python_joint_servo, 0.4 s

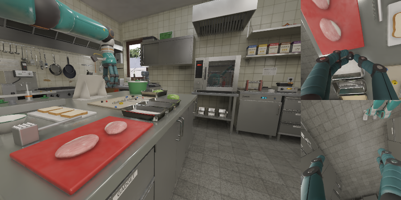R joints -3 147 14 63 -37 106 85, 384 -456 444, 0 0 -100, 0 100 0, 126, tips 0 -75 146, 12 74 147, -12 74 147. L joints 96 83 -87 37 -71 96 68, 468 642 199, 0 -6 -100, -6 100 -6, 11, tips 0 15 146, 12 -14 147, -12 -12 147. Torso joints 470. Base. Head 45 10. Camera 173 65 227, 70 70 -17, 71 -71 0
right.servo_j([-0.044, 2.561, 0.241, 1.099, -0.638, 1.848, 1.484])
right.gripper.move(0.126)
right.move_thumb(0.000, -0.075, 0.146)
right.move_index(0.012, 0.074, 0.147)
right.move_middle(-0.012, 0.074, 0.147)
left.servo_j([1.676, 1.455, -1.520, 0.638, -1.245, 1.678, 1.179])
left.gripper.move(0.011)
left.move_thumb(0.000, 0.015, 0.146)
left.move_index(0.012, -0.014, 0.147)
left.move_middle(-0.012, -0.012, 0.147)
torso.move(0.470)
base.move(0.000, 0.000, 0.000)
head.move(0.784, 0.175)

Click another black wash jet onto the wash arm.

right.servo_j([-0.046, 2.563, 0.242, 1.097, -0.637, 1.849, 1.484])
left.servo_j([1.676, 1.453, -1.520, 0.635, -1.245, 1.678, 1.177])
left.gripper.move(0.000)
left.move_thumb(0.000, 0.009, 0.143)
left.move_index(0.012, -0.008, 0.145)
left.move_middle(-0.012, -0.008, 0.145)
base.move(-0.049, 0.004, -0.033)
